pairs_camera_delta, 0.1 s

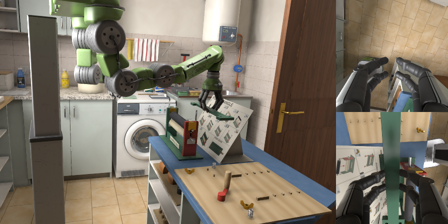R 203 -14 1280, -5 97 22, -96 2 -30, 24, tips 18 -19 145, 18 21 145, -18 21 145, -18 -20 145. L -352 -110 1799, -6 97 23, 85 -7 52, 16, tips 18 16 147, 18 -16 147, -18 -16 147, -18 16 147. Base. Camera 524, 6 -97 -23

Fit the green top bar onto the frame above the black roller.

R: position x=-27 y=-28 z=+36 rotation rx=+0.2 ry=+0.0 rz=+0.1 grip=-15 thumb thumb_x=+1 thumb_y=+38 thumb_z=-25 index index_x=+0 index_y=-53 index_z=-40 middle middle_x=+0 middle_y=-53 middle_z=-40 ring ring_x=+0 ring_y=+51 ring_z=-39 | L: position x=+0 y=+0 z=+0 rotation rx=+0.1 ry=+0.0 rz=-0.1 thumb thumb_x=+0 thumb_y=+0 thumb_z=+0 index index_x=+0 index_y=+0 index_z=+0 middle middle_x=+0 middle_y=+0 middle_z=+0 ring ring_x=+0 ring_y=+0 ring_z=+0 | base forward=+0 left=+0 turn_left=+0.0
